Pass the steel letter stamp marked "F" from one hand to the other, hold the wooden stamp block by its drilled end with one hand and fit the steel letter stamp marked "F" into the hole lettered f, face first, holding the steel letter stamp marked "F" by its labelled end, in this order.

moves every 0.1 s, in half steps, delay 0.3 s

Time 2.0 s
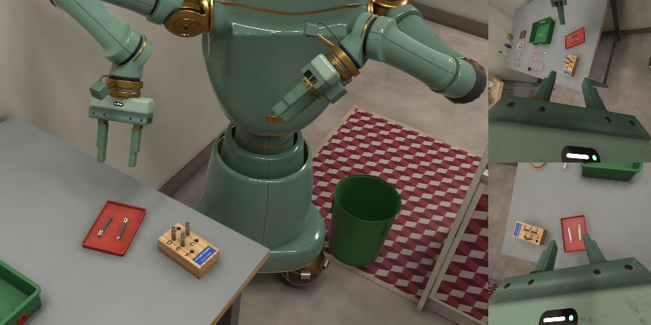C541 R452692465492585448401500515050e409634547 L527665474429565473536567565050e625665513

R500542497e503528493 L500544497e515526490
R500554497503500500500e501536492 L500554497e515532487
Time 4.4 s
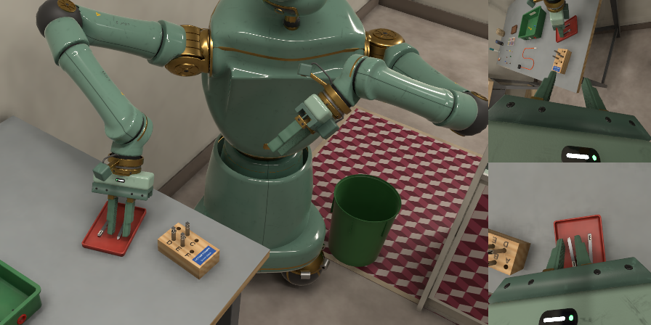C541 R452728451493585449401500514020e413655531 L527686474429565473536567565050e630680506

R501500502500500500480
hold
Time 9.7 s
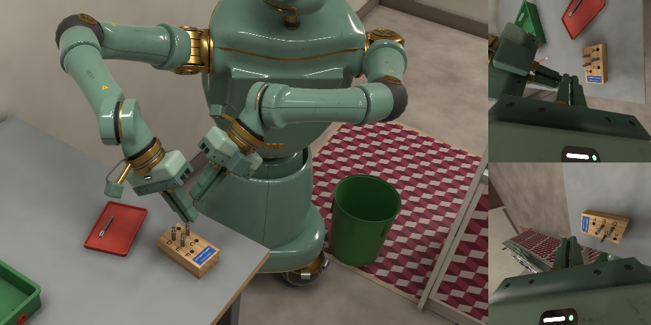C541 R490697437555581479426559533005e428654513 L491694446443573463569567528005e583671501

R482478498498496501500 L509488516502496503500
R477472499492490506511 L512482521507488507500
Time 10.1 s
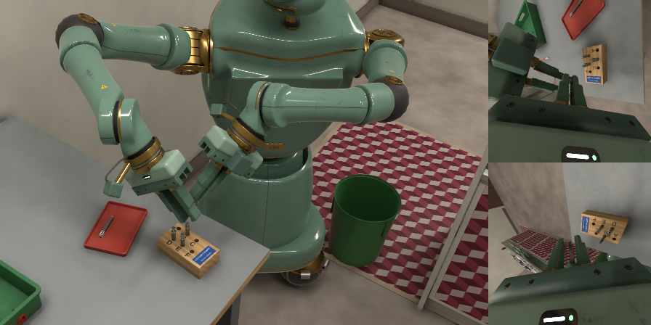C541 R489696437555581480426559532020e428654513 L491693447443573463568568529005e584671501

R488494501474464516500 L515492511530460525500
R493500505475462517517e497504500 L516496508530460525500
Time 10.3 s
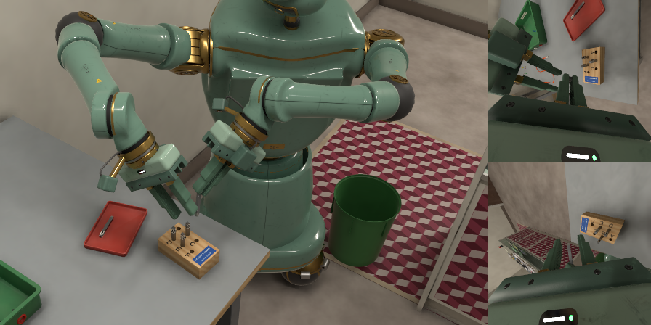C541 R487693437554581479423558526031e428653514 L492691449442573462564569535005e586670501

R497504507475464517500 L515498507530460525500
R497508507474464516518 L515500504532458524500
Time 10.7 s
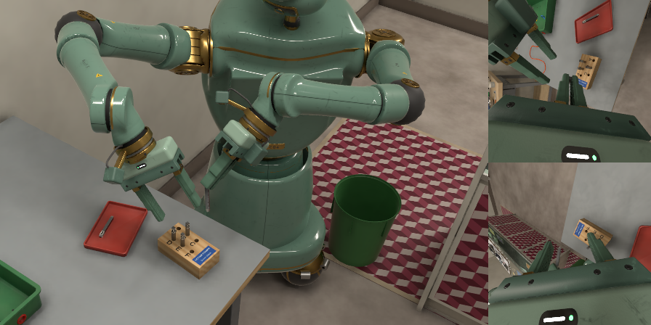C541 R485693437551584478414551495066e427653514 L496690451441571461537567565005e592671500

R497520517474464516500 L512508496529460524500e508526494
R495520518474464516500 L508508494530460525500
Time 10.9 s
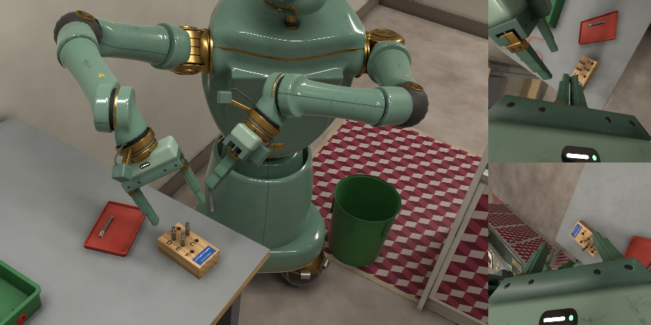C541 R485694437549584477413545479084e427653514 L497690451441570460521561577005e594673500

R495524521475464517500 L507510493530458525500
R493524525475464517500 L503512490529458524500
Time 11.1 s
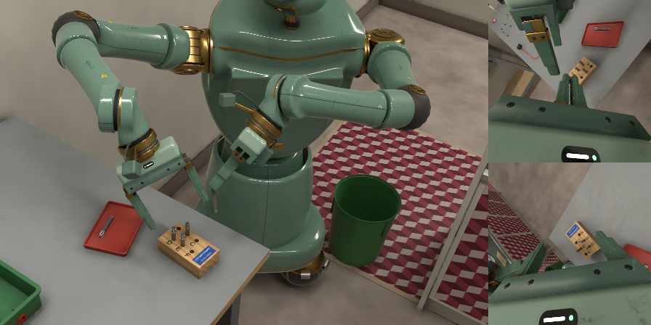C541 R484696439547585476414537464096e426654515 L498691450441569459503553584005e595674499

R489524530474464516500 L499512488529458524500
R483524532476464515500 L494514487529458524500
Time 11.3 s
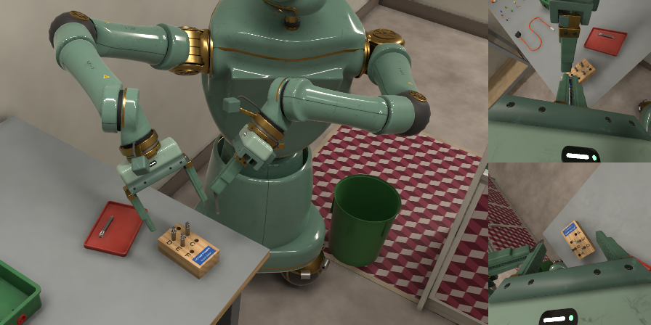C541 R484699440545585474418528450096e424655517 L499692450440568458486543589005e596677499

R478522535477464516500 L491514487529460524500
R477520533482474513500 L491514487525464522500
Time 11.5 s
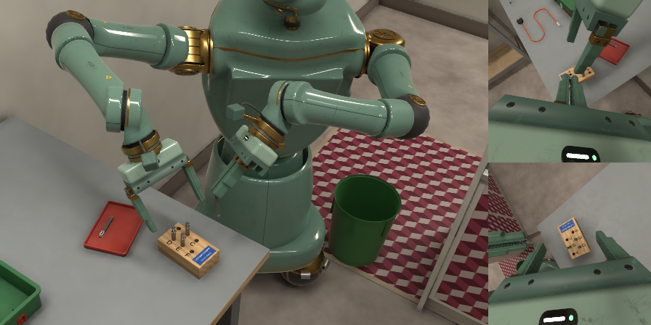C541 R483701443543586472424517437096e422656519 L500694448441568457469531590005e596679499

R479514529492488506500 L490512490520470518500
R483508522498496501500 L491506494514480512500
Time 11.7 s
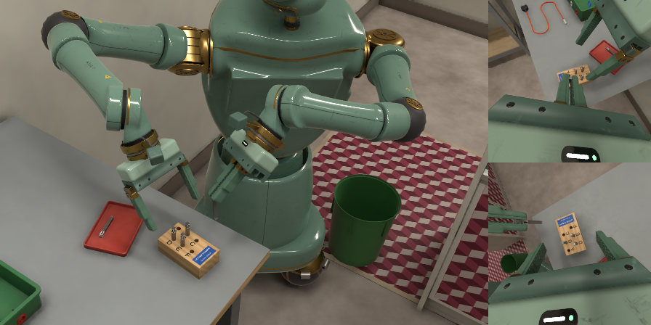C541 R481704446542586470433507426096e418657522 L499695447442568455454518587005e594681498

L496502498
hold
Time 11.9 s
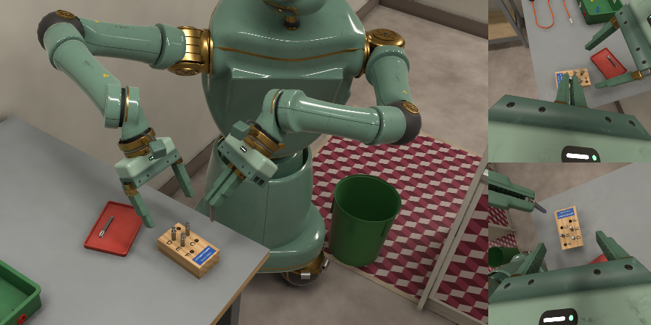C541 R479706450541585468439500421096e415659525 L498697445443568454442506581005e593683498

R501500502
L501498502500500500500
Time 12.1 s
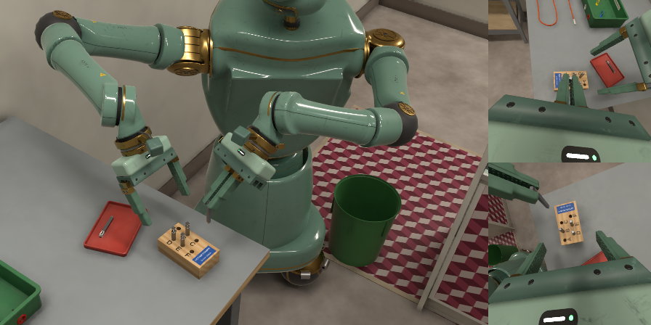C541 R477707451542585468440500420096e413661527 L497698445443568454437500578005e591685498

R503516500 L490508493
R508546497e499518488 L473522480503500500500
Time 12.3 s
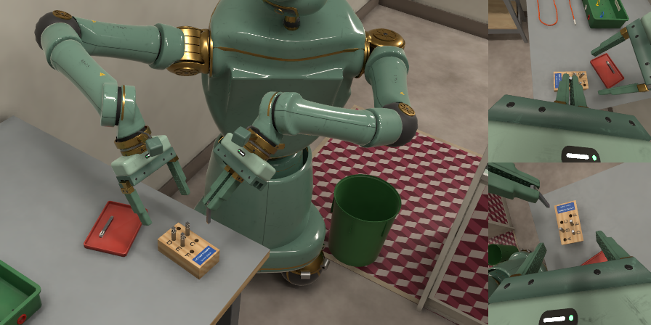C541 R477707451541585468440500420096e413661527 L497698445443568454437500578005e591685498

R510570493e500524483 L465536471
R510578493500502500500e502524482 L466540473
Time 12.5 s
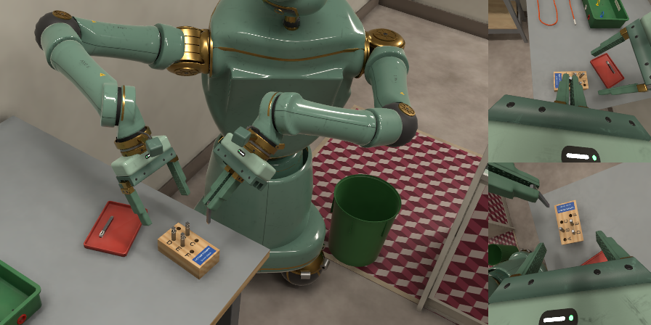C541 R477707451541585468440500420096e413661527 L497698444443568454437500578005e591685498

R509566496500502500480 L477536482
R509552499 L490528493
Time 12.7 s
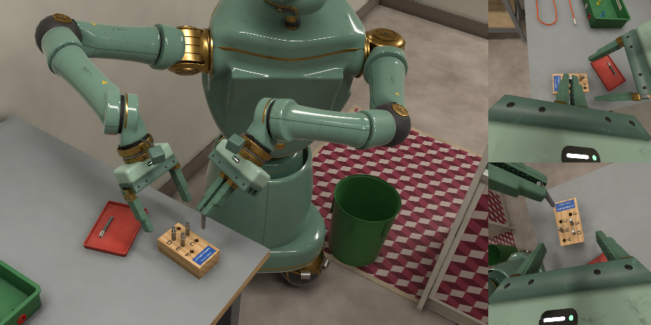C541 R478713451541585469440500420096e413662526 L493701442443568455437499578005e587686499

R506536498 L496520498
R504524499 L498514501500500500500
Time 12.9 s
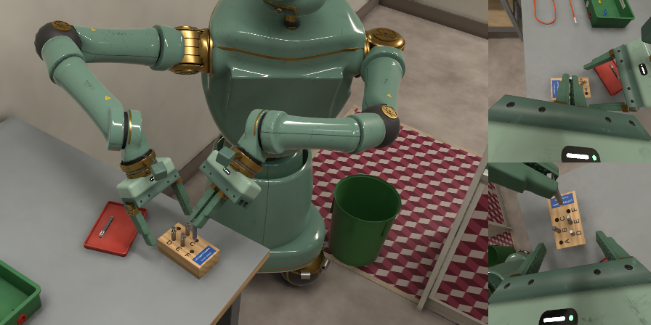C541 R480722450541586469439500421096e413665524 L490705439443568455437499578005e583687499

R502512499 L498508501
R501504502
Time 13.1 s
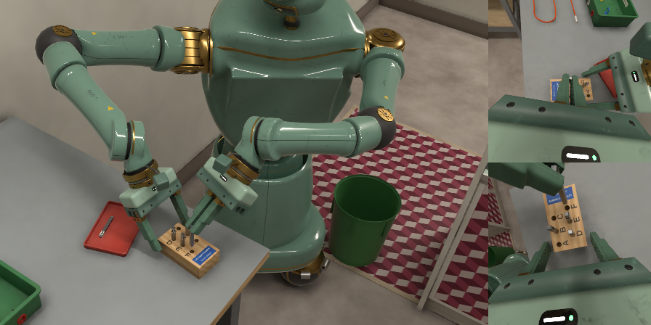C541 R480727449541585469439500421076e414666523 L489708438443568455437499578005e581689500

hold
hold
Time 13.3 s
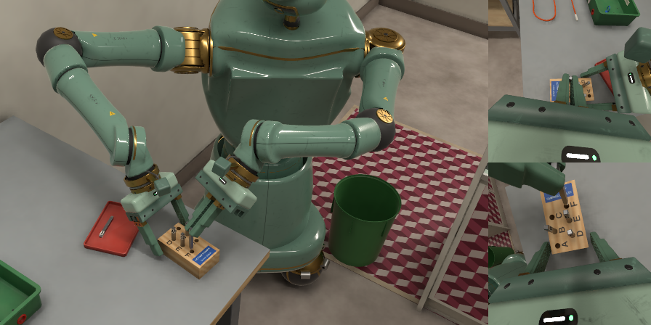C541 R481729449541585469439500421076e414667522 L489710438443568455437499578005e581690500

R500498500500500500474
L501498502
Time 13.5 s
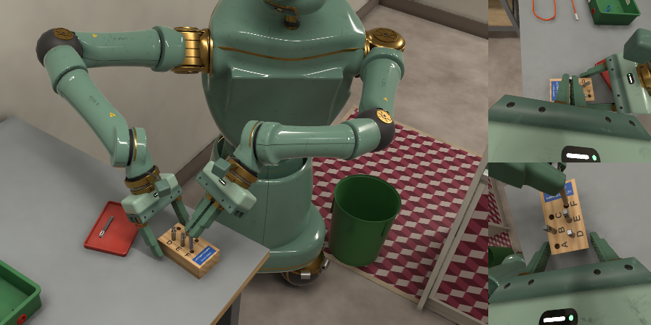C541 R481729449541585469439500421076e414667521 L489710438443568455437499578005e581690500

hold
hold
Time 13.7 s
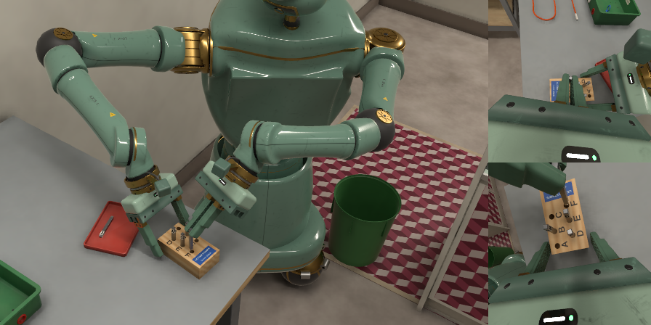C541 R481729449541585468439500421076e414667521 L489710438443568455437499578005e581690500

hold
hold
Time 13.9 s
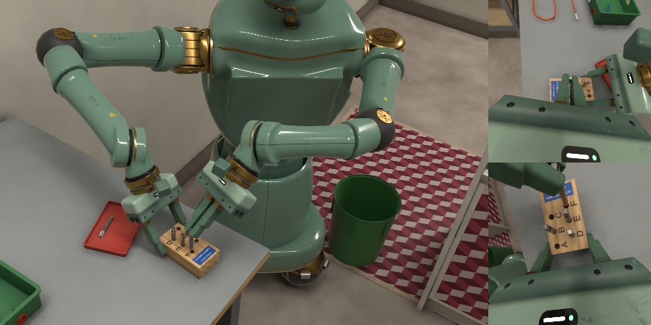C541 R481729449541585469439500421059e414667521 L489710438443568455437499578005e581690500

L501500502
L502502503499500498500
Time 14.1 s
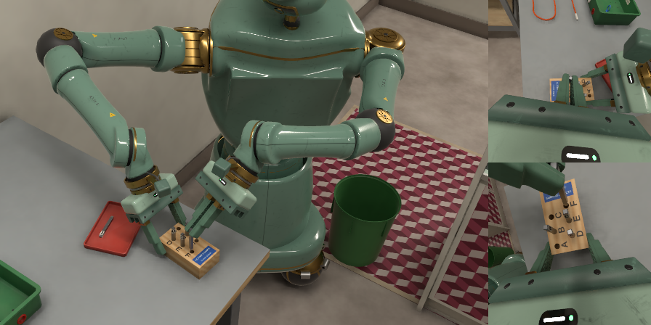C541 R481729449541585469439500421060e414667521 L489710438443568455437499578005e581690500

L504504502
L503504500499500498500
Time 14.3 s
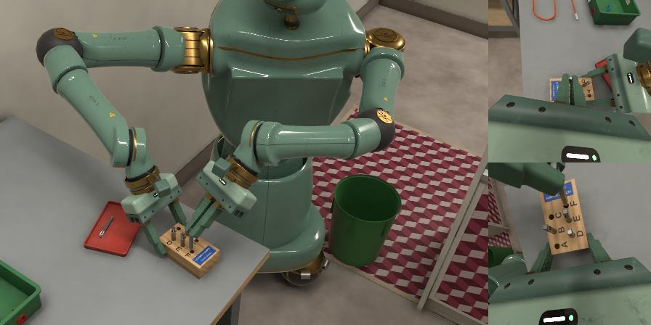C541 R481729449541585469439500421060e414667521 L489710438443568455437499578005e581690500

L501506502
L500508503
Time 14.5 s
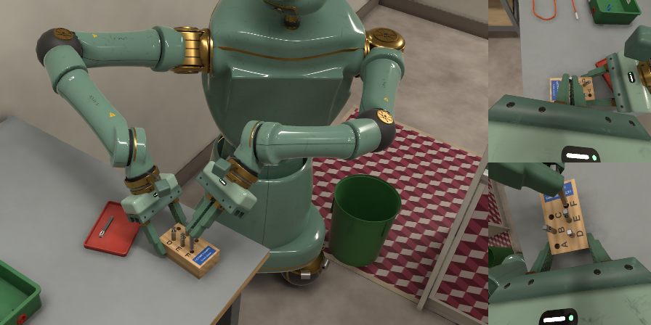C541 R481729449541585469439500421060e414667521 L489710438443568454437500578005e581690500

L501508502
L501510502
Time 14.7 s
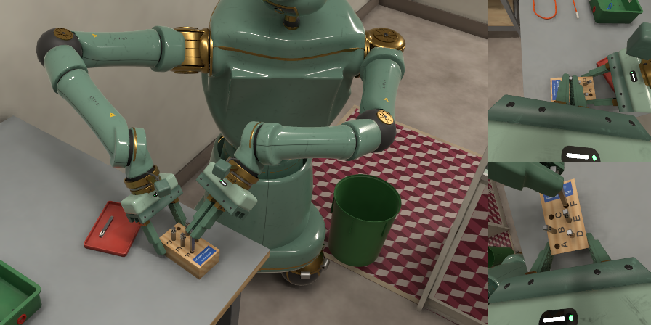C541 R481729449541585469439500421060e414667521 L490711438443569454437500578005e581691500

L501510502
L501510502
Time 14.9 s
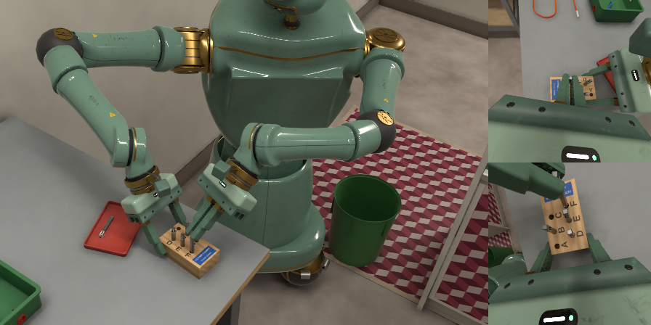C541 R481729449541585469439500421060e414667521 L490712438443569454437500578005e581691500

L501510502
L500510500
